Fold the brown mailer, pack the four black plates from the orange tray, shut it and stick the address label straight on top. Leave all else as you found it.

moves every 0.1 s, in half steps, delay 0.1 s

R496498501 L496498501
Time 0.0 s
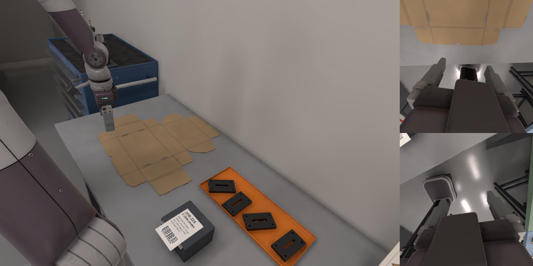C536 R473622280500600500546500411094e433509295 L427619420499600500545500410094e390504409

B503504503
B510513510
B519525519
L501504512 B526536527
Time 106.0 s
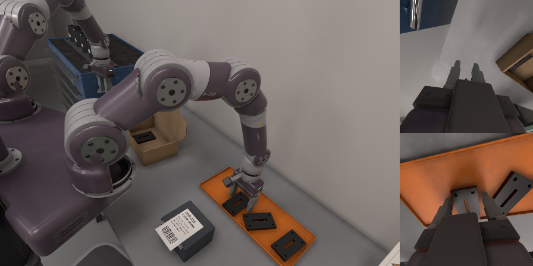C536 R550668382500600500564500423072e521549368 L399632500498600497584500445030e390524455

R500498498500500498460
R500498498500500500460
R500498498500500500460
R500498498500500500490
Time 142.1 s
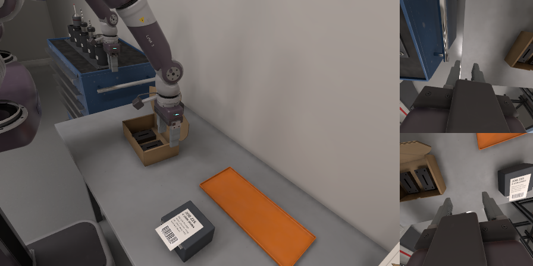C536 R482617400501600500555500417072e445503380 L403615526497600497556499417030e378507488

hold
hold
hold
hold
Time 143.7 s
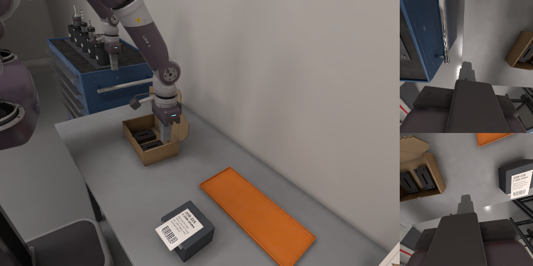C536 R481617399500600500554500416000e443503381 L404615527497600498554499416000e377507489

R499506506 L539472444505500495500
R501506506 L549462428505500493500
R499506504 L554458420503500493500
R499506504500498500500 L554460420503498493500
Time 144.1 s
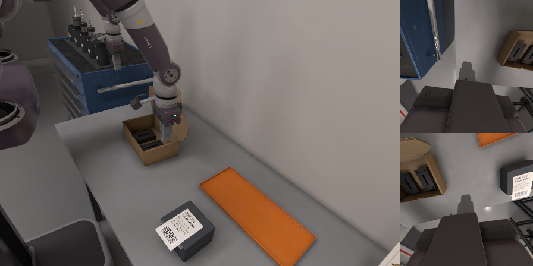C536 R481618401500600500554500416000e444504382 L412609516501600501554500416000e380500481

R499506506 L554460420503498493500
R499504506 L556460420504500491500
R499504506 L556460420504500491500
R499504504 L556460420503500493500
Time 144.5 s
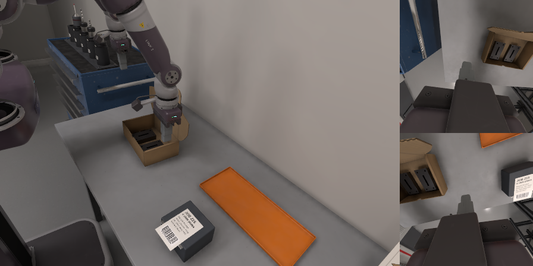C536 R481620402500600500555500416000e444506383 L424601498506600505555501417000e382492467

R497502505 L564462428503500493500
R497502505 L577466442501500494500
R499504504 L587474460499500496500
R499504504 L597484483
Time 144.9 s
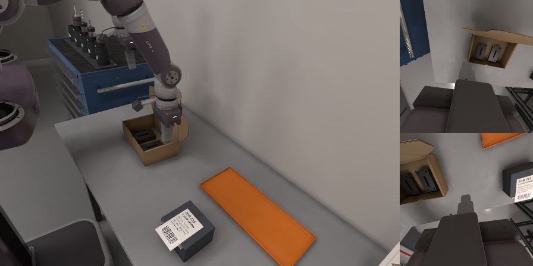C536 R481621404500600500555500416000e444507384 L439593483510599508555501417000e385490457

R499502504 L595490495
R499500504 L582494498
R497500503 L563500498
R496500501 L541512499
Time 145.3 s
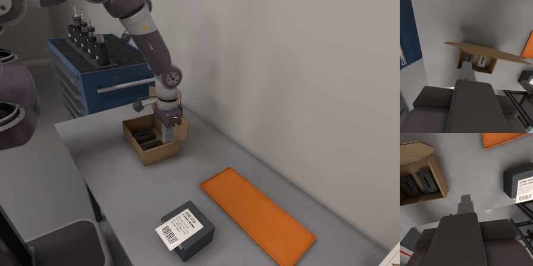C536 R482622405500600500555500416000e445508385 L459591481510599508555501417000e396499456

R497500503500498500500 L523520501
R498500502 L509518502
R498500502 L502514500
L498506500
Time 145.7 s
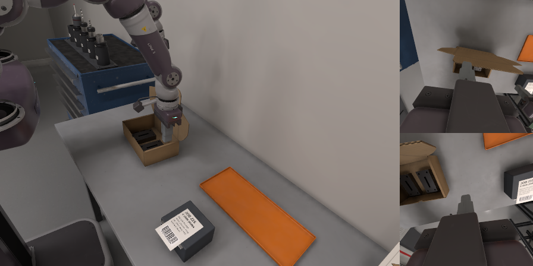C536 R481622405500600500555500417000e445508385 L466594481511599507555500417000e401505457

hold
hold
hold
hold
hold
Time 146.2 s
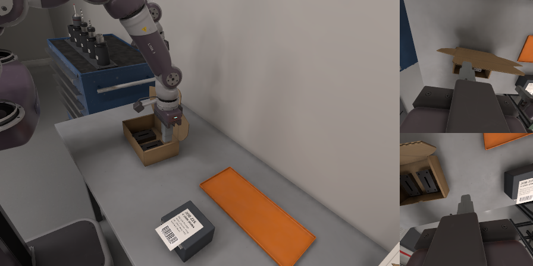C536 R481622405500600500555500417000e445508385 L466595481511599508555500417000e401505457

R496498501
L498498498
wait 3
L498502500
L498504500
